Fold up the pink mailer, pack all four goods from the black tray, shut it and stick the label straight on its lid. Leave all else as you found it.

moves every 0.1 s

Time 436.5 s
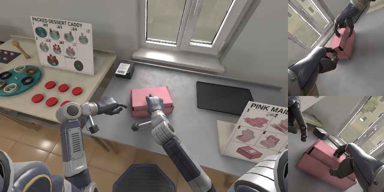C555 R508644335494589545489454588046t515517624i524577625m506579625r490540566l478539560e562633229 L463644325518597517428525435000t533422595i529395623m506460564r490463558l478463554e450635237 E500554

R501509497492500499500m500498500 L480489501504500496500
R501509498494500499500 L484492500503500496500
R501509498m500497500 L492496500
R500509498499500500500
R500509498i501500500m500496500
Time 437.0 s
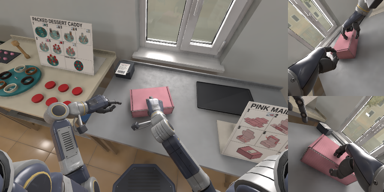C555 R508649334495593537488462592046t515517624i523577625m506578626r490540566l478539560e561634230 L456640326523595521430531436000t533422595i529390621m506460564r490463558l478463554e451635240 E500554

R501507499
Rm501497500 L501500499
hold
hold
Rm500496500
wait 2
L499500499
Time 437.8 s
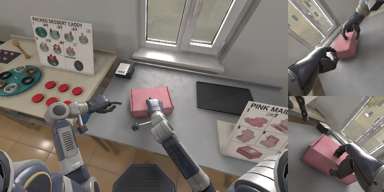C555 R509650334495592538488461591046t515517624i524577625m507578625r490540566l478539560e561633230 L456640326523595521430531436000t533422595i529390621m506460564r490463558l478463554e450635240 E500554

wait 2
Rm500496500 L501499499
hold
Rm500495500
L500500499t500505506i499500501m500500503
Rm499495500 Lt497527523i498501502m500502519r500499501
Lt491556531i496503503m500477551r500499503l500500501
